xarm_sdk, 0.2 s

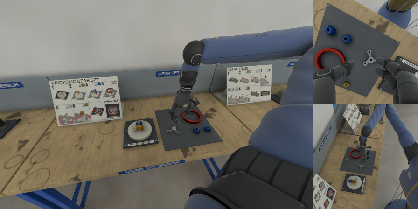R 473 -443 117, 0 1 -100, -1 100 1, 53, tips 0 -39 176, 15 37 178, -15 37 178. Head -33 37. Camera 127 -55 586, 67 -43 -60, -54 -84 0
arm.set_servo_cartesian([472.6, -443.2, 117.3, 179.1, 0.2, -179.4])
arm.set_gripper_position(296)
arm.move_thumb(0.0, -38.8, 176.2)
arm.move_index(15.2, 36.6, 178.3)
arm.move_middle(-15.2, 36.9, 178.1)
head.move(-32.7, 36.7)

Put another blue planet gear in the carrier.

arm.set_servo_cartesian([455.6, -465.1, 111.8, 180.0, -0.1, -175.1])
arm.set_gripper_position(295)
arm.move_thumb(0.0, -38.2, 176.2)
arm.move_index(15.2, 36.3, 177.5)
arm.move_middle(-15.2, 36.6, 178.0)
